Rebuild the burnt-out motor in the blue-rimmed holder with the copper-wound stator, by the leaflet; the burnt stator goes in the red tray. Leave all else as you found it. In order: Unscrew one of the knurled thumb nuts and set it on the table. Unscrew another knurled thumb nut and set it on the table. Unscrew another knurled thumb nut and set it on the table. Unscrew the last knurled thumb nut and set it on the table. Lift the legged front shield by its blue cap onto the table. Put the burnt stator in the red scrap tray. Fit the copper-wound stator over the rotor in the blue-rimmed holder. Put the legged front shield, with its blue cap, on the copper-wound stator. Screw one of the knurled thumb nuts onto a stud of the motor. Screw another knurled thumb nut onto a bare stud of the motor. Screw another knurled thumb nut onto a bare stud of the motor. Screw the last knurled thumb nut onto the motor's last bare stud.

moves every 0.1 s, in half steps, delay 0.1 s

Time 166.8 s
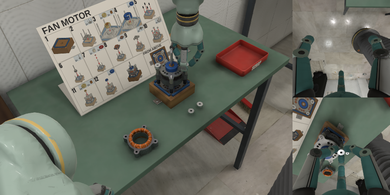C546 R521636419500600500563500422017t500484646i515508646m485509646e588571440 L467610286500600500536500593142t500582647i571459647m429459647e508557228

R503498499500652500500t500498501i498499501m498500501
R501498498500612500500i500500501
R501498498500556500500t500502499i497499498m503498498
R501498498500478500500t500506497i492496495m509495495
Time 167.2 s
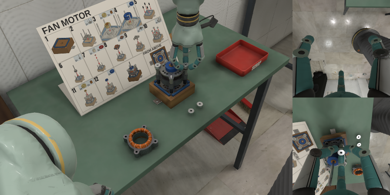C546 R521636419500600500488500401019t500482646i515508647m484509647e588574441 L467610286500600500536500593142t500582647i571459647m429459647e508557228

R502498501500412500500t500510496i488494494m512492494
R503496499500370500500t500505498i493496497m507495497
R503496499501350503500i494495497
R503496499501342503500t500505498i493494496m508495496
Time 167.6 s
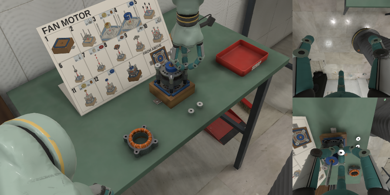C546 R521636419500600500517499401014t500485645i512508645m487508645e588573440 L467610286500600500536500593142t500582647i571459647m429459647e508557228

R501496498500348500500t500505498i494495497m507496497
R501496498500388500500t500502499i498499499m502499499
R501498498500444500500t500500499i501501500m500501500e494486494
R501498498500522500500t500500499
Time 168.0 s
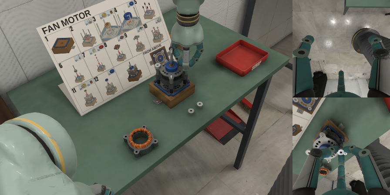C546 R521636419500600500582500443015t500484646i513508646m487508646e588570440 L467610286500600500536500593142t500582647i571459647m429459647e508557228

R503498499500588500500
R503498499500630500500t500501500i499499500
R503498499500650500500m500499500
R503496499500658500500
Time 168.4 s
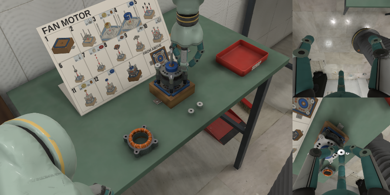C546 R520636419500600500555500417018t500483645i514509646m486510646e588571440 L467610286500600500536500593142t500582647i571459647m429459647e508557228

R503498499500652500500t500497501i501500500m502497500
R503496499500612500500t500499501i498499500m501498500
R503498499500556500500t500503499i494496497m505496497
R503498499500478500500t500508496i489494494m510494494
